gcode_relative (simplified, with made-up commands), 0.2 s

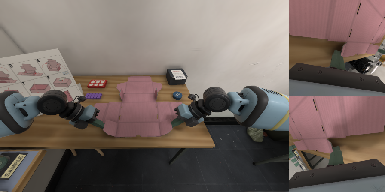R 438 -138 34, 0 53 -85, 1 -85 -53, 0. L 434 189 34, 1 -53 -85, 1 -85 53, 0. Base. Head -1 46. Camera 218 -1 455, 70 -1 -72, -1 -100 0

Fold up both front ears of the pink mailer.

T1 G91 G1 X0.1 Y1.3 Z1.3 A0.6 B0.0 C0.0 S0.0
T2 G91 G1 X0.1 Y-1.2 Z1.6 A-0.1 B0.3 C0.0 S0.3
